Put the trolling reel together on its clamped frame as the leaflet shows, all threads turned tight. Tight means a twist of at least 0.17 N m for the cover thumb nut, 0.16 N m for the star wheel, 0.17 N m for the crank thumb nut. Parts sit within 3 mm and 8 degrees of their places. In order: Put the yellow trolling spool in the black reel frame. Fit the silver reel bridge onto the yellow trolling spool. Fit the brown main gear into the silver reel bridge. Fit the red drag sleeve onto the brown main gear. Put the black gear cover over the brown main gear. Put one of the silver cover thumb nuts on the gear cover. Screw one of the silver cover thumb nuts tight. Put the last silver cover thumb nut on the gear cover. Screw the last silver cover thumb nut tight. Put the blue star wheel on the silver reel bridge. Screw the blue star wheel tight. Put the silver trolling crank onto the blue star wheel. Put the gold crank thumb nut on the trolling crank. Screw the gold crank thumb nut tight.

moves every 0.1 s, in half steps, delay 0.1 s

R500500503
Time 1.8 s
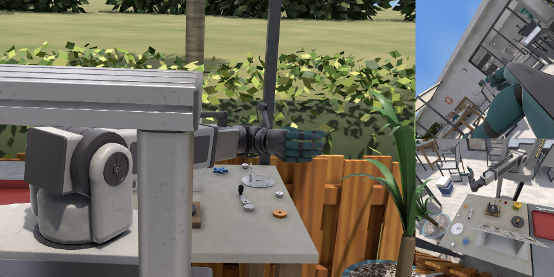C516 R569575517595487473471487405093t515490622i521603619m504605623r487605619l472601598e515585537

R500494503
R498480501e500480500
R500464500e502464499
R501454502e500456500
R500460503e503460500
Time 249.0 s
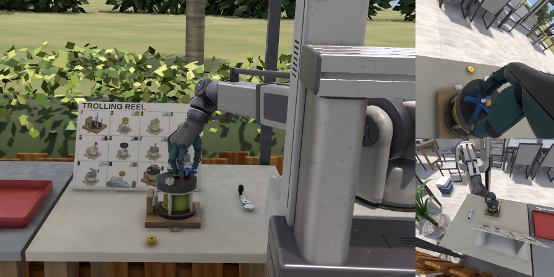C516 R490614566501600501436501423051t516513622i524579623m507579623r492531578l482532570e517562567

R503500500497520500500t501517497i499492499m499492498r500499496l501499497
R503502500498564501500t502532492i499485498m499486496l501499496
R502500499500598500500t502532491m500485496r500499496l501499496
R502500499501610502500t502532491i499487498m499482496r500499496l502499496
R502500499501612502500t503528492i500490498m499485496r500499496l502500496
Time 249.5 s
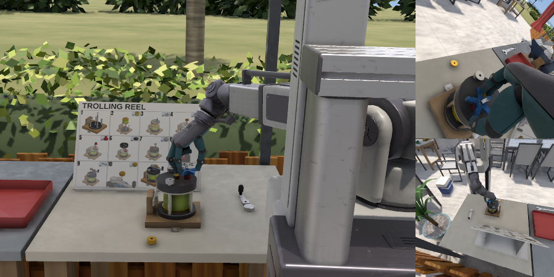C516 R490614566502600500411501455044t515515622i523571622m507576622r492530575l483531566e524562560

R500500497501610502500t502524494i500493499m499488497r500499496l501500496
R500500497501608502500t502518496i500495499m499491498r500499496l501499496
R499500498503606500500t502514498i501498500m499494499r500499496l500499496
R499500498503604500500t503508498i501500500m499496499r500499496l500500497
R499500498504602502500t503506499i501500500m499497499r500500496l500501499
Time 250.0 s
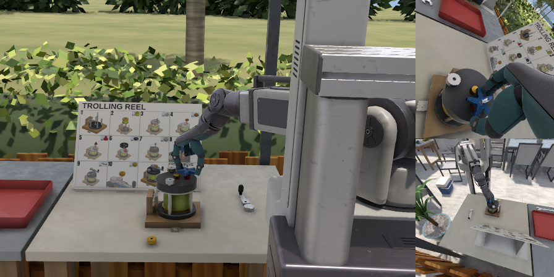C516 R491615565502600498421502562044t514515622i523572623m507576623r492528569l484530559e529561534

R497500500504600502500t503505499i501500500r500501498l500501501
R497500500503602500500i501499500m499495499l500501503
R497500503502608499500t503509499i501497500m500493499r500501499l500500502
R498500504502610499500t503511499i500495500m500492499r500500497l501500500
R498500504502610499500t503513498i500494500l501500499
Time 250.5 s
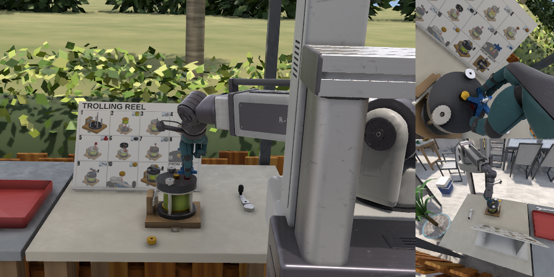C516 R491615565500600499508501600045t514515622i523573623m507577623r492529567l483531559e513561521

R498500504502610499500t503513498r499500496
R501502504502612499500t503511498i501496499m499494498l500500499
R501502504502612499500t503508499i501498499m499495499
R501500504499600498500t502505500i500499500m499497500r500500499l500500501
R501500504499560498500t500502500i500499500m500499500r500500501l501500501
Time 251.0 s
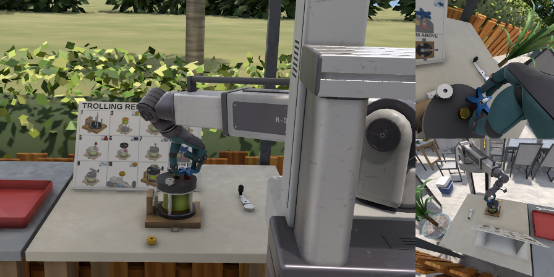C516 R491615565499600501589500545045t515514622i523573623m507576623r492529564l483531557e488562531

Rt499500500i500500501m501500500
Ri500501500m500501500
Rt500499500
Ri500501500m500501500
R503500503t501497500i500504500m500504500
Rt501493500i500510500m500507500r500500503l500500502
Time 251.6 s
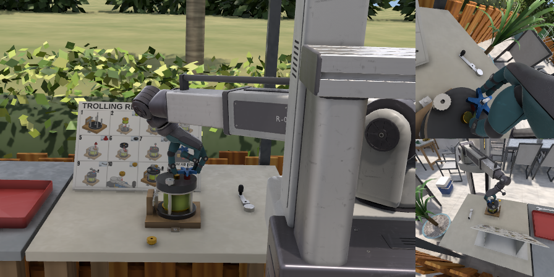C516 R490615566500600501596500529048t514513622i523574623m507578623r492529566l483531557e484562537

Rt501491499i501513499m499508499r500500505l499501505
Rt500496500i501509500m499506500r500499506l500500505
Rt500501500r499502508l500501509
Rt500503500m500501500r499502507l500501508
Ri500499500l500501506
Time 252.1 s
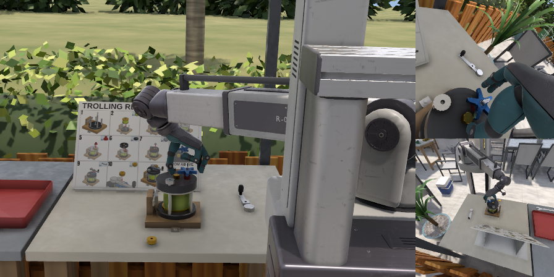C516 R491615566500600501596500529067t515505622i523588623m506587623r492529573l483531564e484562537

Rt500501500r500501502
Rl500500502
hold
hold
R501500502500458500500
R501500502500416500500
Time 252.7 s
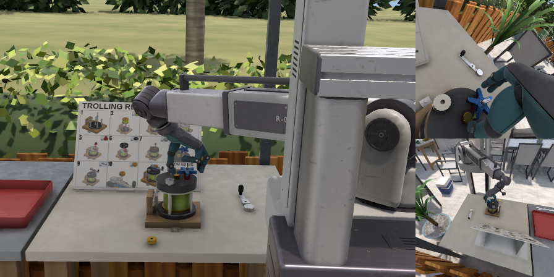C516 R490615566500600500594500533064t515507622i523587623m506587623r491531578l482532570e484562537

R502498499500402500500
R502498499500398500500
R503498500500398500500
R503498500500398500500
R503500500501398502500
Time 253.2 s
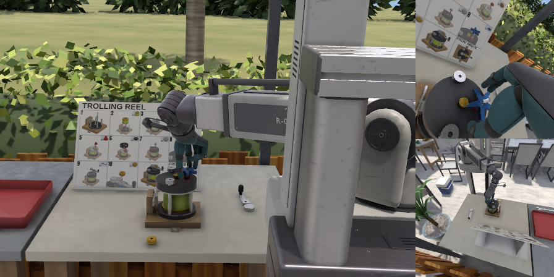C516 R490615565501600499539500592064t515508622i523587623m506587623r491531578l482532570e501562522

R504500502501400502500
R504498502501400502500
R503498503501400502500
R504498505500400503500
R504498505500400503500
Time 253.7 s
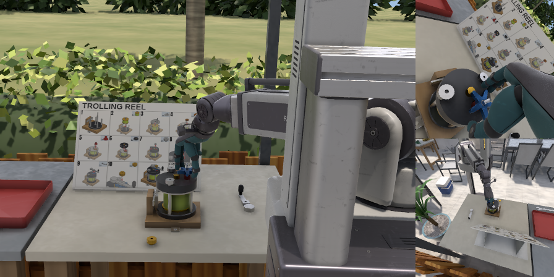C516 R490615565503600500439501580064t515508622i523587623m506587623r491531578l482532570e523562524

R504498505500400503500
R503500503498400501500
R501500504498398501500
R501498504497398503500
R501498504496400501500
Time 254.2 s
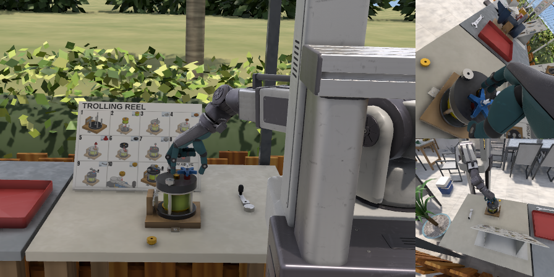C516 R490615565502600502400501506064t515508622i523587623m506587623r491531578l482532570e530562545

R501498504497398500500t500502500i500499500m500498500
R501500504499400498500t500505500i500495500m500495500
R501500504499406498500t500508500i500492500m500492500
R501498504497440500500t500510500i500495500m500495500
Rt500501500i500496500m500495500
